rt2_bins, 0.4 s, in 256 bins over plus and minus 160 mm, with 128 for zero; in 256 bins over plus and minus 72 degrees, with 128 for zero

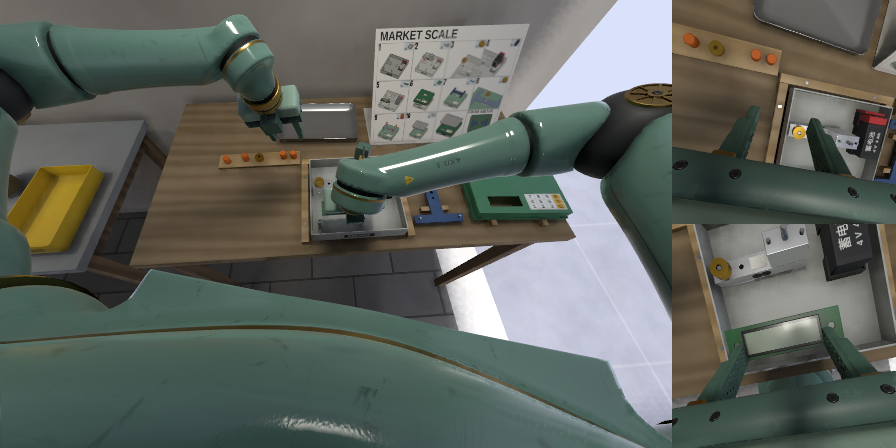R 393 31 112, 37 9 -93, 25 -97 1, 83. L 518 205 190, 34 -3 -94, 22 -97 11, 54. Base. Camera 123 12 566, 44 8 -89, 19 -98 0

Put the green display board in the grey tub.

0 125 130 115 128 128 128 86 128 128 128 128 128 128 130 128 128 128
